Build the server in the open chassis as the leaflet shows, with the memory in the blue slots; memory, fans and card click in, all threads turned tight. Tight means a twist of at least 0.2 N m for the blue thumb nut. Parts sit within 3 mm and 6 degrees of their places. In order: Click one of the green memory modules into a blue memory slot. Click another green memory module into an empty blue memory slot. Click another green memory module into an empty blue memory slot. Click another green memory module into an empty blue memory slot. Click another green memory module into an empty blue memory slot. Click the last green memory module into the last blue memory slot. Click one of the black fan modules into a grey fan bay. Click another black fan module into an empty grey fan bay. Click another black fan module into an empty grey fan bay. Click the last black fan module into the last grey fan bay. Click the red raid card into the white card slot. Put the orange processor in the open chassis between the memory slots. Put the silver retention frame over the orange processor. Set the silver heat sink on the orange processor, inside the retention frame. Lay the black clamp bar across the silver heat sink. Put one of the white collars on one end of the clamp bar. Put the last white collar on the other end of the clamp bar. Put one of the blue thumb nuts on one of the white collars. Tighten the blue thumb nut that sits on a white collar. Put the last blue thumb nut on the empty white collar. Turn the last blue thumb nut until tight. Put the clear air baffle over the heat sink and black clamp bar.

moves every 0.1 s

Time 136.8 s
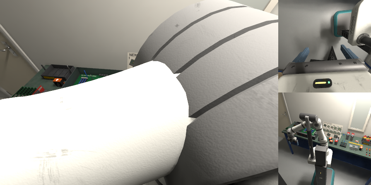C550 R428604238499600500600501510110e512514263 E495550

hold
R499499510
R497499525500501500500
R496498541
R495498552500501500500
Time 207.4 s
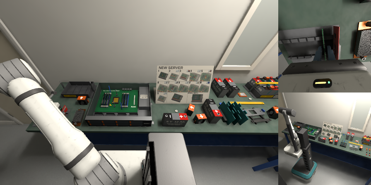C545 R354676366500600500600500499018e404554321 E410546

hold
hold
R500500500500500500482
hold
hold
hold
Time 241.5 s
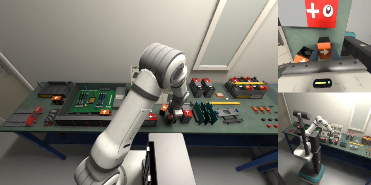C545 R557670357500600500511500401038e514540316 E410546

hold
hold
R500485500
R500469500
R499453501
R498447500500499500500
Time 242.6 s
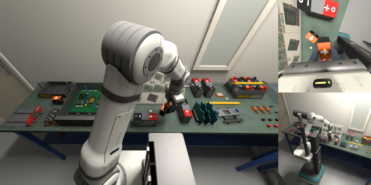C545 R545638358501600500535500406037e495524302 E410546

R445495503500465500500
R444499503500465500500
R445500503500465500500
R444500503500465500500
R444499503499465500500
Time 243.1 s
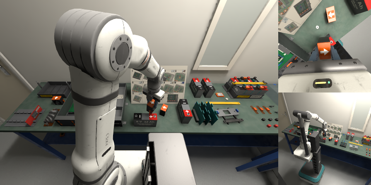C545 R517637360502600500583499444037e481519297 E410546

R444499504499465500500
R445500504499465500500
R445500504500465501500
R444500503500465501500
R444500503499465500500
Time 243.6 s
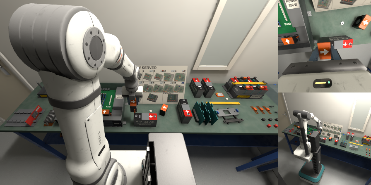C545 R489637362502600500600498503037e471517294 E410546

R444500504499465500500
R444500504499465500500
R444499504499465501500
R444499504499465501500
R445500504499465500500
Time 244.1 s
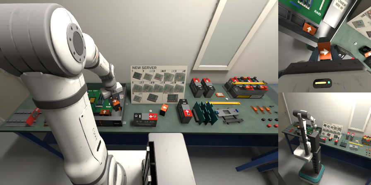C545 R460637364503600500580498560037e463517294 E410546

R445500504499465500500
R444500504499465500500
R444500504499465500500
R444503504499466500500
R449513504499469501500
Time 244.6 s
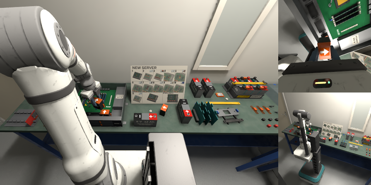C545 R433637365504600500530498595037e454518299 E410546

R456527504499473501500
R470541503499481501500
R484549502499490500500
R495546501500496500500
R499536501
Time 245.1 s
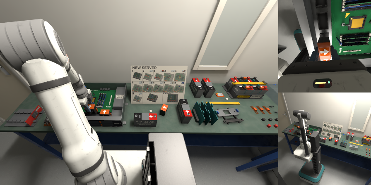C545 R419656366504600500501500600037e443527313 E410546

R500520500
hold
hold
hold
hold
hold
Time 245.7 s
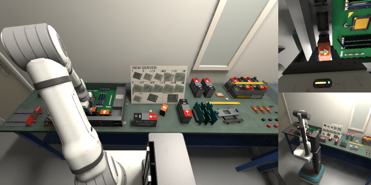C545 R419661366504600500501500600037e441529316 E410546

hold
R500504500
R499509500
R500511500500500502500
R501510500500500504500
R502511499
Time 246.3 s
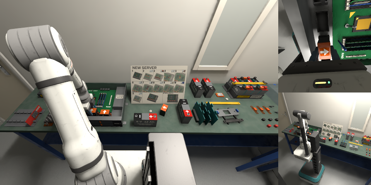C545 R419665367501600500501500600037e441530319 E410546

R501515500
R500520500
R500521500
R500520499500500501500
R500514500
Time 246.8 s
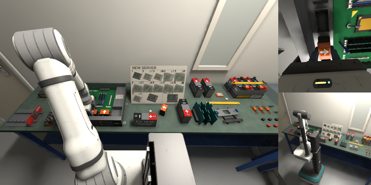C545 R419669367500600501501499600038e439532323 E410546

R500506500
R500498500
R500497500
hold
hold
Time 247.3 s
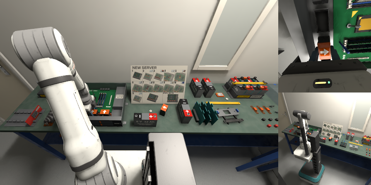C545 R419669366500600501501499600037e440532321 E410546

R500498500
R500499500499500500510
R500500500499500500509
hold
hold
hold
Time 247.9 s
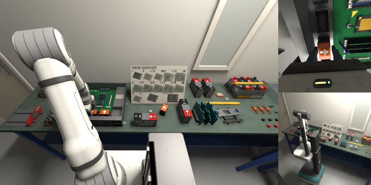C545 R419669367500600500501500600046e440532321 E410546

hold
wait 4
R500485500
R501470500500501500500
R506456500501503500500
R515453501500507500500
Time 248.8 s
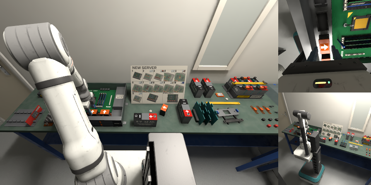C545 R420659367500600500503500600046e444527315 E410546

R530462503500514500500
R544477504500520500510
R553491504500524500500
R555497505500526500500
R555500505499526499500
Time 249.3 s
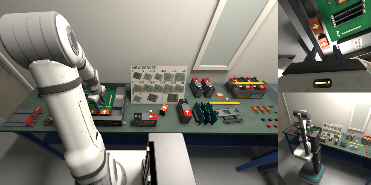C545 R441648368499600500536500593056e456521306 E410546

R555500505500526499500
R555500505500526499500
R556500505500526499500
R556500505500526499500
R556501505500526499500
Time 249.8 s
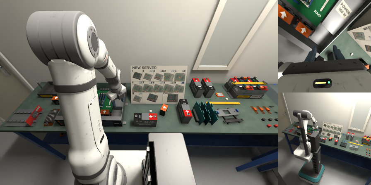C545 R469648370500600500574500568056e467521307 E410546

R555501505500526500500
R555500505500526500500
R555500505500526499500
R556500505500526499500
R556501505500526499500
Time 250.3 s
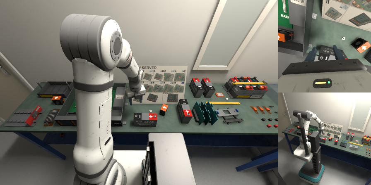C545 R498648372499600500596501528056e478523310 E410546

R556501505499526499500
R555500505499525499500
R555500506500525499500
R555500505500526499500
R554501505500526499500
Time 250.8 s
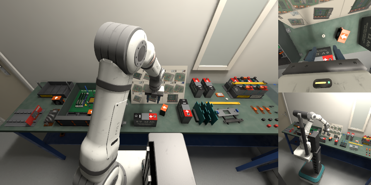C545 R526648375500600500598500482056e491528314 E410546

R552507505500524499500
R547514504500522500500
R532522502500515500500
R516525501500508499500
R504518501
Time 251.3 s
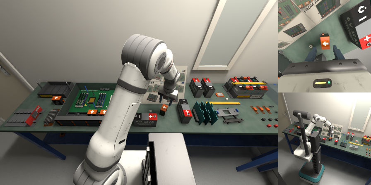C545 R545656376500600499588500452056e503537320 E410546

R500507501
hold
hold
hold
hold
hold
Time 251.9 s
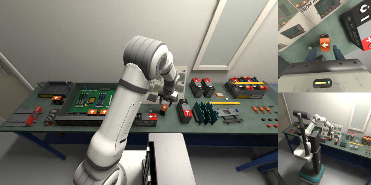C545 R546657376500600500588499452056e504537321 E410546

R500509499
R501519499
R501525499501499500500
R500524500
R499521499500500500500
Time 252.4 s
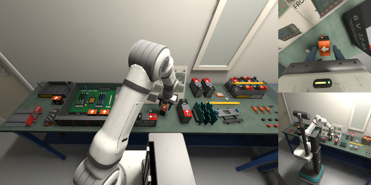C545 R546667376500600500588500453056e507541324 E410546

R499517500
R500510500
R500504500
hold
hold
R500499500500500500470
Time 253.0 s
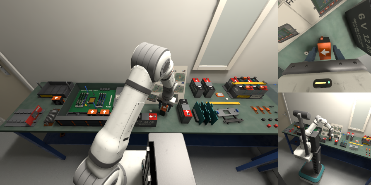C545 R546671376500600500588500453056e508544326 E410546

hold
hold
hold
hold
hold
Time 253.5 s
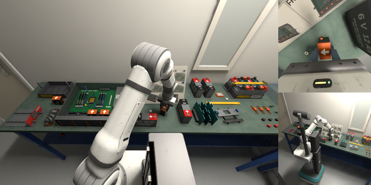C545 R546671376500600500588500453038e508544326 E410546

hold
hold
R500486500
R500469500
R499453500
R497445500
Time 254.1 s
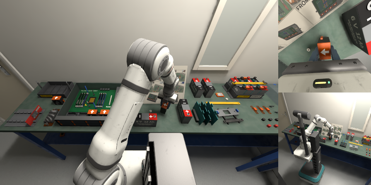C545 R546660376500600500588500453037e505538322 E410546

R489444500500502500500
R479448499500505500500
R464461497500508500500
R452474497500510500500
R444487496500511500500
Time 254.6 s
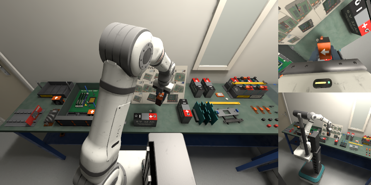C545 R532638375501600500583499444037e491526311 E410546

R442495496500512500500
R442499496500512500500
R442500496500512500500
R441500496500513500500
R441500495500513500500
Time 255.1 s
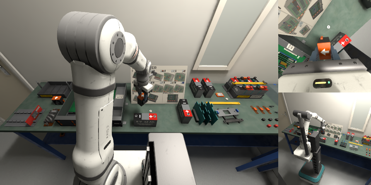C545 R503637373502600500569499428037e478521305 E410546

R441499496500512500500
R441499496500512500500
R441500496500512500500
R441500496500513500500
R441500497501513500500
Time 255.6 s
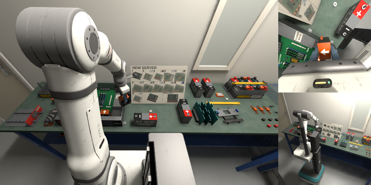C545 R473637371503600500552498414037e467518301 E410546

R441500496501512500500
R441500496500512500500
R441500497500512500500
R441500497500513500500
R441500496500513500500
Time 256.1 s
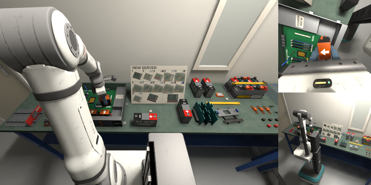C545 R443637369504600500532499405037e457519300 E410546

R441500496501512500500
R441500497501512501500
R441501497501512501500
R441504497500512500500
R444514497500512500500
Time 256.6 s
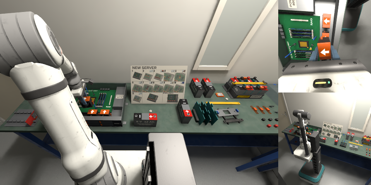C545 R414637367504600500511500401037e446521303 E410546

R450526498500511500500
R464539499501507500500
R478547499500504500500
R491546500500502501500
R497537500
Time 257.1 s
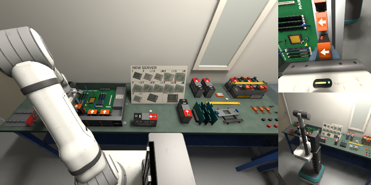C545 R398656366504600500499500400037e432531314 E410546

R500520500
hold
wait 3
R500500500
hold
hold
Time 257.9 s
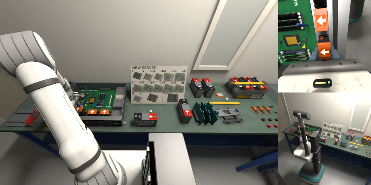C545 R397661367504600500499500400037e430533317 E410546

hold
R501502501
R502505501
R501508501
R501509500500500501500
R501509500500500502500
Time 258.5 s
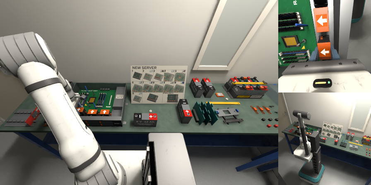C545 R398664367503600500499500400037e430534319 E410546

R502509500500500503500
R502512500500500503500
R501517500
R501520500
R501520500
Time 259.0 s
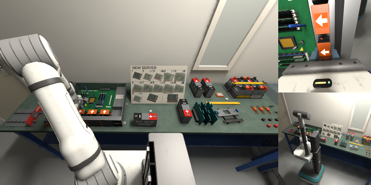C545 R398669367499600500499500400038e429536322 E410546

R501519500
R501517500
R501509500
R501500500
R501498500
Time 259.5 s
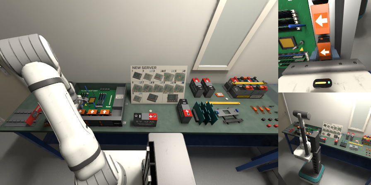C545 R398669367499600500499500400037e429536321 E410546

hold
hold
R501498500500500499510
R501498500500500499509
hold
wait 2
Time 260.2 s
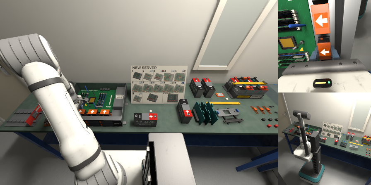C545 R398669367499600500499500400037e429536321 E410546

hold
R500499500
hold
hold
hold
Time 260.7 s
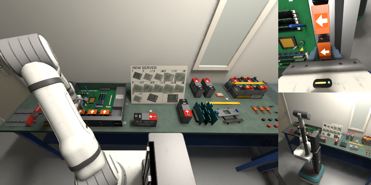C545 R398669367500600500499500400046e429536321 E410546

R500487500
R499472501
R496458502
R490455506
R477463514
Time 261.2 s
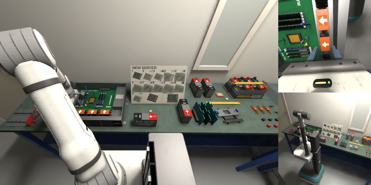C545 R396654368500600500499500400046e433530314 E410546

R464476521500500500510
R455490525
R452497527
R452500527500499500500
R453500527
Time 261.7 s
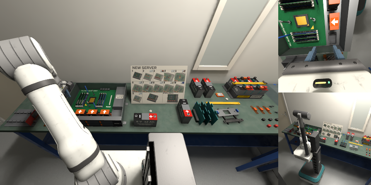C545 R375647380500600500499500400056e423538320 E410546

R452501527
R452501527
R452501527
R453502527500499500500
R456508525
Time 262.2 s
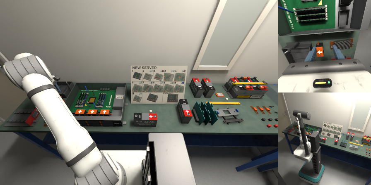C545 R351648394501600500500500400056e409557330 E410546

R460515523
R473522515
R487524508
R497516503
hold
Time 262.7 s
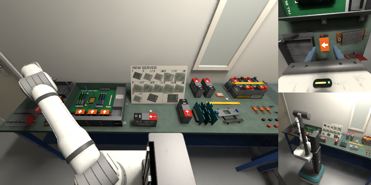C545 R340657401501600500500500400056e401576335 E410546

R500500501500500501500
R500499500
hold
hold
hold
R500508500
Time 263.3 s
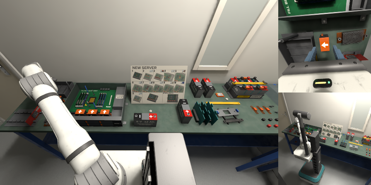C545 R340657401500600500500500400056e401576336 E410546

R500517500
R500524500
R500523500
R501520500
R501516500
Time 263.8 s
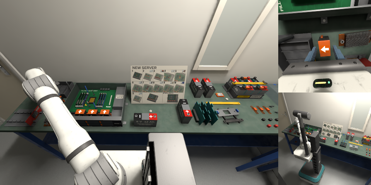C545 R339667401500600500500500400056e400580337 E410546

R501510500
hold
hold
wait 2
R500499500500500500470
hold
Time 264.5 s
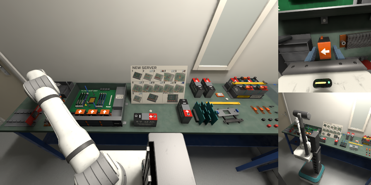C545 R340670401500600500500500400056e400582337 E410546

hold
R500500500
hold
hold
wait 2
R500486500
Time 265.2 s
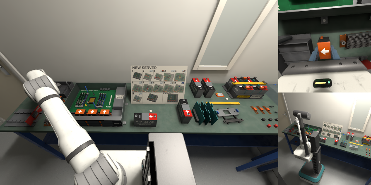C545 R340670401500600500500500400037e400582337 E410546

R500471500
R500455500
R502448498
R507445494
R515448487
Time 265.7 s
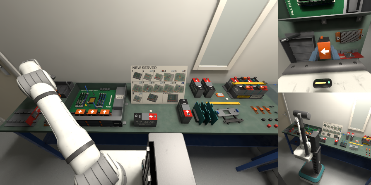C545 R341649400500600500500500400037e403571334 E410546

R526460477500500499500
R534472470500501498500
R539485465
R541494463
R543500462500500498500
